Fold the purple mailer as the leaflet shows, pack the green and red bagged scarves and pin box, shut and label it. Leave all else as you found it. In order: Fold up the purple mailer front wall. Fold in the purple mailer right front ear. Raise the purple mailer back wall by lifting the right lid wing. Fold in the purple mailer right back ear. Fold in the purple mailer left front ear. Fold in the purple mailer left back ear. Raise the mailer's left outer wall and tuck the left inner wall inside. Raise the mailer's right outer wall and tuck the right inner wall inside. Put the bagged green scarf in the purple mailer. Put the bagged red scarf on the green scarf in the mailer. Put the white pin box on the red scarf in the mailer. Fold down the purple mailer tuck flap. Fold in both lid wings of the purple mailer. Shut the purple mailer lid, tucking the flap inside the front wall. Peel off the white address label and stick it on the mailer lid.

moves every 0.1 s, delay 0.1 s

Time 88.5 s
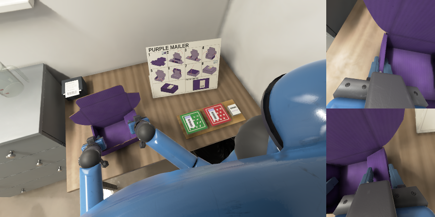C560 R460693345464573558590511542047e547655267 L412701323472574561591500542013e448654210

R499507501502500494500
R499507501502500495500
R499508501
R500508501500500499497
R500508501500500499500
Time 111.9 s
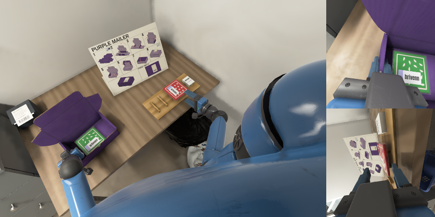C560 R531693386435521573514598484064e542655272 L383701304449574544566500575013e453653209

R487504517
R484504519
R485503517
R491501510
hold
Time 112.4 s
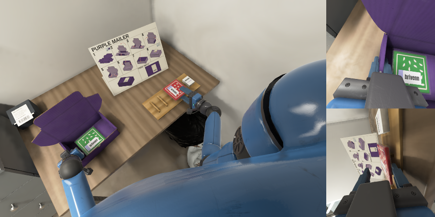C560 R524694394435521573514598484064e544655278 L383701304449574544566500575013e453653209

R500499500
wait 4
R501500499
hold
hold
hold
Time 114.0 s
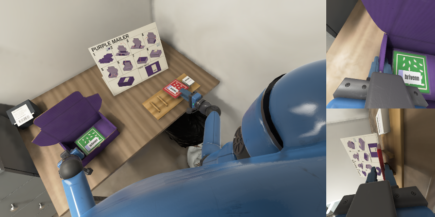C560 R525694394435521573514598484023e544655279 L383701304449574544566500575013e453653209

hold
hold
hold
R500497500
R500492500
R492482496500496500500
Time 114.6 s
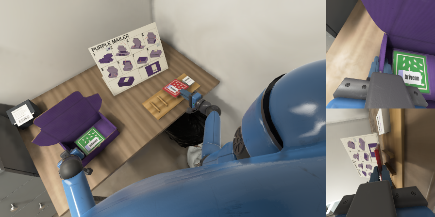C560 R525693394435521573514598484011e544655279 L383701304449574544566500575013e453653209

R479469490500487500500
R466467485500479499500
R456475480500473499500
R450483477500470499500
R449486477500469499500
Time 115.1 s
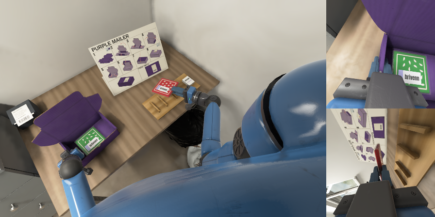C560 R508680387414523546520597490011e543655281 L383701304449574544566500575013e453653209

R449488477500468499500
R449492476500468499500
R449495476500468499500
R449498477500468499500
R449499477500468499500
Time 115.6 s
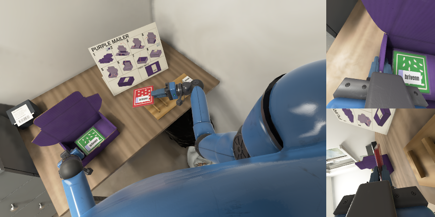C560 R480675374404525490525597503011e541651298 L383701304449574544566500575013e453653209

R449499476500469499500
R449498474500471498500
R449497472501475497500
R450496468502481497500
R451495465503487497500
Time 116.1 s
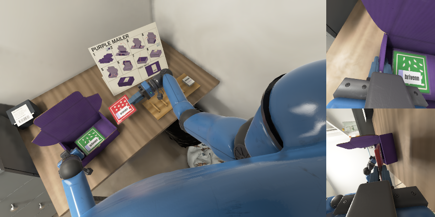C560 R452675359423529443524596517011e526640319 L383701304449574544566500575013e453653209

R453495464503490496500
R453494464504492496500
R453494464504493497500
R454495464503493497500
R465496472502494497500
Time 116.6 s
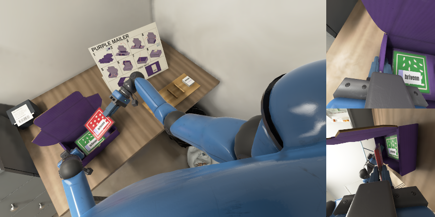C560 R426672339437538433526592528011e511637315 L383701304449574544566500575013e453653209

R484497487
hold
hold
hold
hold
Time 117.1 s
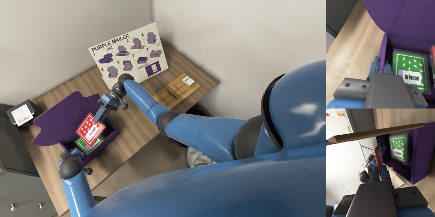C560 R419671334440541431527591530011e505635314 L383701304449574544566500575013e453653209

R493506496504501497500
R487512493509501494500
R486514491510501493500
R487515492509502493500
R488516492507501495500
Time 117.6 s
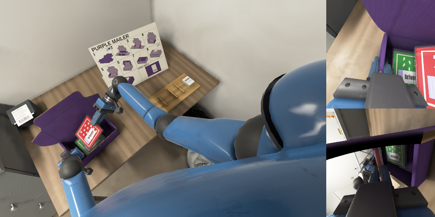C560 R414677331443554438535584541011e503636311 L383701304449574544566500575013e453653209

R490516493
R491517494502500499500
R492516495502501499500
R495509497
hold
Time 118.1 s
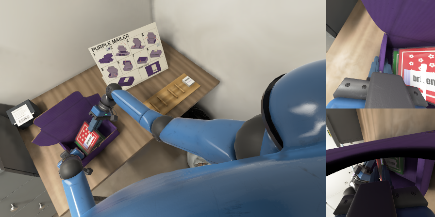C560 R409685328445560442539580545012e499635309 L383701304449574544566500575013e453653209

hold
R500500500500500499540
R500500500500500499540
R500500500500500500540
R500500500501500500540
R500500500501500500540
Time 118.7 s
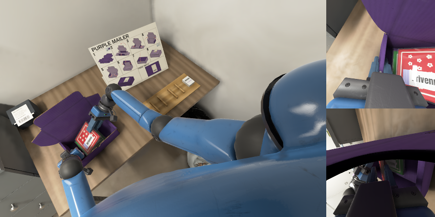C560 R409686328445560442540580545031e499635309 L383701304449574544566500575013e453653209

R500499500500500500526
hold
hold
R500500499501500500500
R498503497504500497500
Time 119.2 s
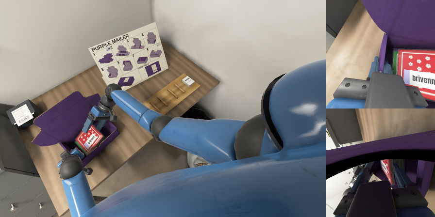C560 R409686328445560442540580545072e499635309 L383701304449574544566500575013e453653209

R496506496508500493500
R497508497509500492500
R500510499509500492500
R502513501510500491500
R502513502510500491500
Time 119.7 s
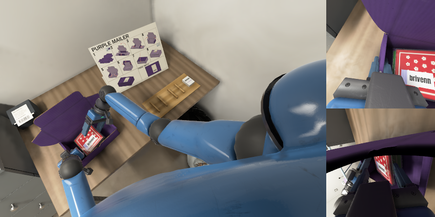C560 R408689327453573451548568555072e497635306 L383701304449574544566500575013e453653209

R501511502510500492500
R501510502510500492500
R501510501509500492500
R504505503509500492500
R513482509
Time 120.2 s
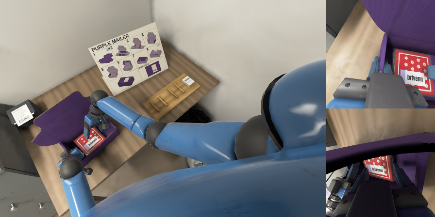C560 R408696328466588466558548566072e494635303 L383701304449574544566500575013e453653209

R524460516502500498500
R537460525
R545470531
R549480536500500500500
R551486538501500501500
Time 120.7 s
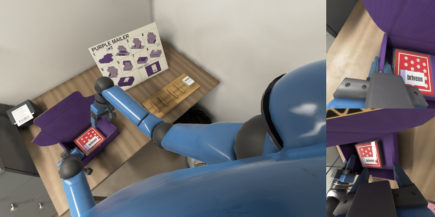C560 R423681338470591471560542568072e502639304 L383701304449574544566500575013e453653209

R553492537504501502500
R555496536508502502500
R556500535510503502500
R556501535511504503500
R555502535512504503500
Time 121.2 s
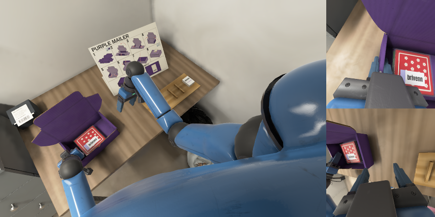C560 R452677358466592482561536571072e517644306 L383701304449574544566500575013e453653209

R556502535512503503500
R556502535512504503500
R556502535512504503500
R555502535513504503500
R555502535513504503500
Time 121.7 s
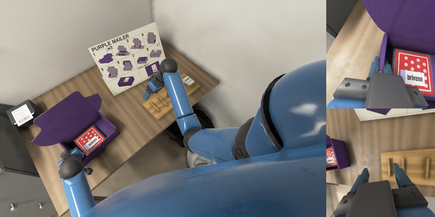C560 R483677378459591505564524573072e531649302 L383701304449574544566500575013e453653209

R555501535512504503500
R555502534512504503500
R555503535512504503500
R553507536512504503500
R549514539512504503500
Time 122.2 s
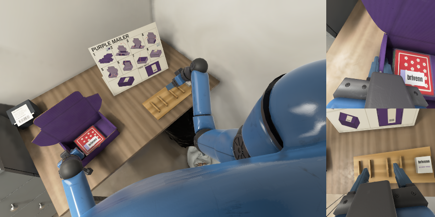C560 R514679397455584529568512572072e541649303 L383701304449574544566500575013e453653209

R546521541512504503500
R543526542511504503500
R538527539510504503500
R522517524507503502500
R507505508
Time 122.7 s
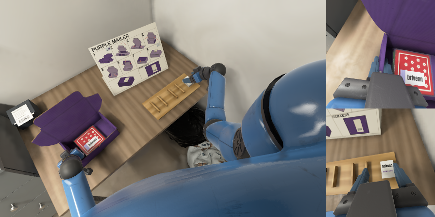C560 R538690419452573548572502569072e550645312 L383701304449574544566500575013e453653209

hold
hold
hold
hold
R499501501
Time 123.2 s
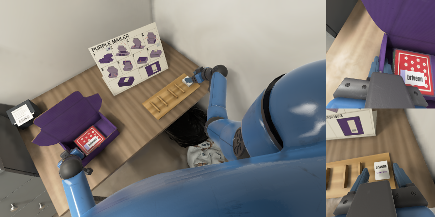C560 R540692421453572551573500568072e551644313 L383701304449574544566500575013e453653209

hold
hold
hold
R498506501
R496513503
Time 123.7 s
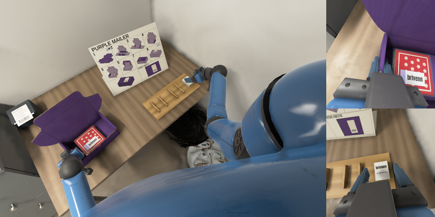C560 R540692421453572551573500568072e551644313 L383701304449574544566500575013e453653209

R495516503
R495515503
R496516502
R497515502
R498508502
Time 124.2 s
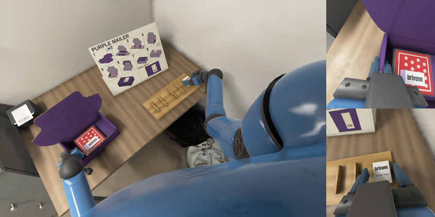C560 R537701422452572551573500568072e550643315 L383701304449574544566500575013e453653209

R499502501
hold
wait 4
R501499499
hold
hold
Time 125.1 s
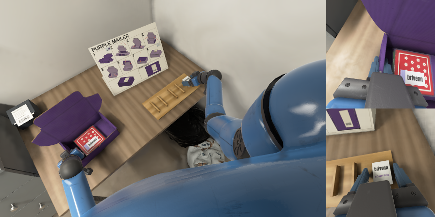C560 R537702423453572551573500568072e550642316 L383701304449574544566500575013e453653209

hold
R500500501500500500475
hold
hold
hold
hold
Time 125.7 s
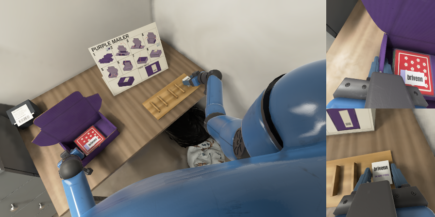C560 R537702423453572551573500568052e550642316 L383701304449574544566500575013e453653209

hold
R500497499
R500491499
R495479495
R486466487500499500500
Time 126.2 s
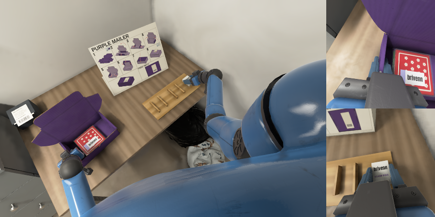C560 R537699422453572551573500568049e550643316 L383701304449574544566500575013e453653209

R472466478
R458478471500498500500
R448488467
R446492466500498500500
R447493466
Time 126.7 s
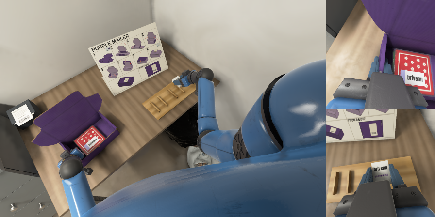C560 R517687408452572550572500570049e543650301 L383701304449574544566500575013e453653209

R447493467500498501500
R447493467500498501500
R447493466500498500500
R447493466500498500500
R447492467500498501500
